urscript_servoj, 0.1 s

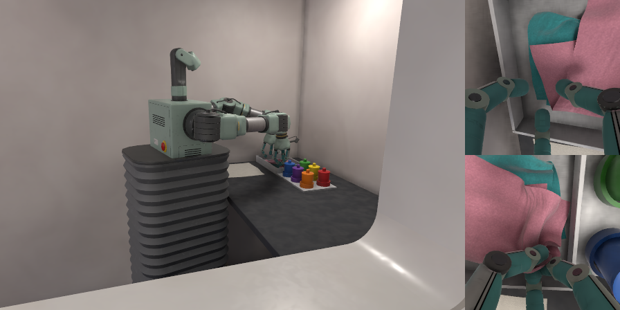R joints 88 -3 -96 50 -122 93 -20, 634 45 931, 15 2 -99, -67 -73 -12, 5, tips 0 -1 144, -13 8 141, -15 -3 139. L joints 95 14 -119 45 -110 88 -71, 693 241 931, 13 25 -96, 25 -94 -21, 34, tips 0 25 147, 22 -13 147, -22 -13 147. Torso joints 388. Base. Camera -479 -1257 1396, 50 83 -24, 86 -52 1
servoj([1.5339, -0.0607, -1.6804, 0.8705, -2.1298, 1.6191, -0.3525]) # right
rq_move(245) # right
set_thumb([0.000, -0.001, 0.144]) # right
set_index([-0.013, 0.008, 0.141]) # right
set_middle([-0.015, -0.003, 0.139]) # right
servoj([1.6502, 0.2383, -2.0797, 0.7845, -1.9129, 1.5368, -1.2315]) # left
rq_move(194) # left
set_thumb([0.000, 0.025, 0.147]) # left
set_index([0.022, -0.013, 0.147]) # left
set_middle([-0.022, -0.013, 0.147]) # left
set_torso([0.388])
set_base([0.000, 0.000, 0.0000])

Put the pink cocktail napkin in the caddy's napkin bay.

rq_move(229) # right
set_thumb([0.000, 0.014, 0.133]) # right
set_index([-0.026, -0.014, 0.124]) # right
set_middle([0.001, 0.000, 0.134]) # right
servoj([1.6763, 0.2375, -2.0921, 0.7944, -1.9037, 1.5834, -1.2505]) # left
set_base([0.000, 0.000, -0.0005])
